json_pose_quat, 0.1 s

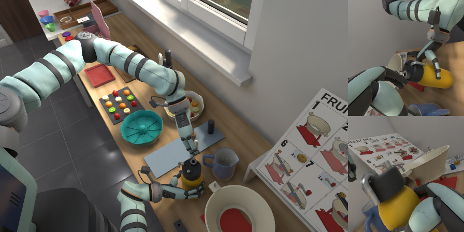R 485 127 896, 79 57 -24, 58 -81 0, 60, tips 13 4 104, 18 76 105, 3 78 104. L 503 199 1000, 31 0 -95, 6 100 2, 69, tips 14 2 105, 17 -80 105, 3 -80 105. Base. Camera 407 -190 1594, 8 65 -76, 98 -21 -7
{"right": {"position": [0.485, 0.127, 0.896], "rotation": [0.189, -0.751, -0.242, -0.585], "gripper": 0.060, "thumb": [0.013, 0.004, 0.104], "index": [0.018, 0.076, 0.105], "middle": [0.003, 0.078, 0.104]}, "left": {"position": [0.503, 0.199, 1.000], "rotation": [0.159, 0.032, 0.987, 0.004], "gripper": 0.069, "thumb": [0.014, 0.002, 0.105], "index": [0.017, -0.080, 0.105], "middle": [0.003, -0.080, 0.105]}, "base": [0.000, 0.000, 0.000]}

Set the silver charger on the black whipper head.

{"right": {"position": [0.485, 0.126, 0.896], "gripper": 0.045, "thumb": [0.015, 0.047, 0.094], "index": [0.017, 0.047, 0.101], "middle": [0.004, 0.062, 0.102]}, "left": {"position": [0.513, 0.240, 0.984], "rotation": [0.186, -0.078, 0.979, -0.017], "thumb": [0.012, 0.002, 0.105], "index": [0.018, -0.080, 0.105]}}
